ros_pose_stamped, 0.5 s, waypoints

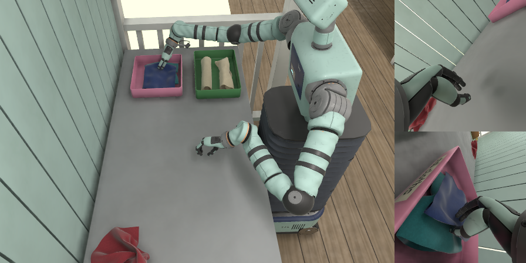R 655 -395 48, 42 -9 -90, 32 95 5, 21, tips 13 22 105, 18 56 105, 3 56 105. L 454 195 81, 28 0 -96, -95 14 -27, 18, tips 13 -24 104, 18 -55 105, 3 -55 105. Base. Camera 483 920 1067, 0 -65 -76, -100 2 -2
right_pose: {position: {x: 0.6550, y: -0.3948, z: 0.0485}, orientation: {x: 0.165, y: 0.961, z: -0.010, w: 0.222}}
right_gripper: {position: 0.0214}
right_thumb: {thumb_x: 0.0129, thumb_y: 0.0225, thumb_z: 0.1047}
right_index: {index_x: 0.0176, index_y: 0.0565, index_z: 0.1053}
right_middle: {middle_x: 0.0032, middle_y: 0.0564, middle_z: 0.1051}
left_pose: {position: {x: 0.4536, y: 0.1949, z: 0.0810}, orientation: {x: -0.650, y: 0.747, z: -0.092, w: 0.105}}
left_gripper: {position: 0.0183}
left_thumb: {thumb_x: 0.0131, thumb_y: -0.0238, thumb_z: 0.1043}
left_index: {index_x: 0.0178, index_y: -0.0547, index_z: 0.1054}
left_middle: {middle_x: 0.0031, middle_y: -0.0548, middle_z: 0.1049}
base: {forward: 0.0000, left: 0.0000, turn_left: 0.000}

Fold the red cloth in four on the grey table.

right_pose: {position: {x: 0.6543, y: -0.4036, z: 0.0520}, orientation: {x: 0.176, y: 0.959, z: -0.023, w: 0.222}}
right_thumb: {thumb_x: 0.0128, thumb_y: 0.0223, thumb_z: 0.1047}
right_index: {index_x: 0.0176, index_y: 0.0573, index_z: 0.1062}
right_middle: {middle_x: 0.0033, middle_y: 0.0565, middle_z: 0.1051}
left_pose: {position: {x: 0.4535, y: 0.1949, z: 0.0810}, orientation: {x: -0.650, y: 0.747, z: -0.092, w: 0.105}}
left_gripper: {position: 0.0182}
left_thumb: {thumb_x: 0.0131, thumb_y: -0.0240, thumb_z: 0.1044}
left_index: {index_x: 0.0179, index_y: -0.0545, index_z: 0.1054}
left_middle: {middle_x: 0.0031, middle_y: -0.0551, middle_z: 0.1054}
base: {forward: 0.0001, left: -0.0001, turn_left: 0.000}
